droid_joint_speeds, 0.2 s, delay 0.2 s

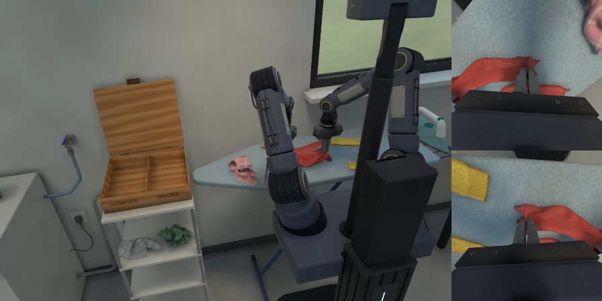R joints -16 30 4 110 -27 50 31, 411 -105 957, -1 0 -100, -13 99 1, 3. L joints -23 39 -3 96 -21 54 -7, 466 76 958, 0 0 -100, 66 75 0, 3. Torso joints 539. Base. Camera -711 504 1745, 84 -12 -53, -19 -98 -7

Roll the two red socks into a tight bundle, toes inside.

[0.13, 0.26, 0.02, -0.56, 0.03, 0.24, -0.35, 1.00, 0.08, 0.26, 0.01, -0.54, 0.04, 0.22, -0.09, 1.00, 0.000, 0.000, 0.000, 0.00]
